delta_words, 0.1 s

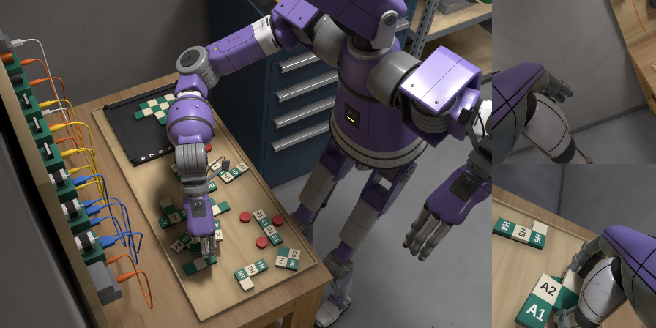R -71 1194 727, -1 100 -2, 19 -1 -98, 51, tips 15 14 124, 24 79 125, 7 79 126, -10 42 56. L 347 826 538, 0 100 0, 76 0 65, 96, tips 15 12 123, 21 -106 124, 4 -106 125, -13 -107 122. Base. Camera 1260, 2 77 63, 100 -2 0

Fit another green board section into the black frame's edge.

R left 12 away 62 cw 11 close 15t501515498i499491499m500492499r500500500 L right 0 tipaway 0
